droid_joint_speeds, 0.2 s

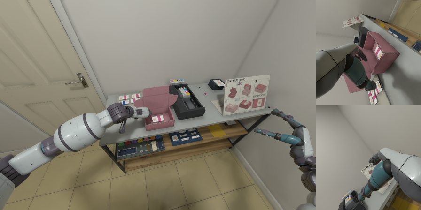R joints -15 18 45 122 100 -26 7, 460 -548 273, 84 53 -12, 53 -76 37, 119, tips 21 -14 152, 30 130 154, 6 130 154. L joints 47 49 -53 122 32 -50 -28, 643 113 126, 66 15 -73, -21 98 1, 61, tips 21 -2 153, 22 -113 154, 9 -54 92. Torso joints 539. Base. Head 0 45. Camera 148 0 700, 71 0 -70, 0 -100 0

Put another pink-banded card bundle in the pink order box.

[0.00, 0.00, 0.00, 0.01, -0.01, 0.01, 0.01, 0.00, 0.000, 0.000, 0.000, 0.000, 0.000, 0.000, 0.000, 0.000, 0.000, -0.09, 0.49, 0.10, -0.02, 0.31, 0.49, -0.20, 0.49, 0.000, 0.000, 0.000, 0.000, 0.000, 0.000, 0.000, 0.000, 0.000, 0.000, 0.000, 0.000, 0.00, 0.00, 0.00]
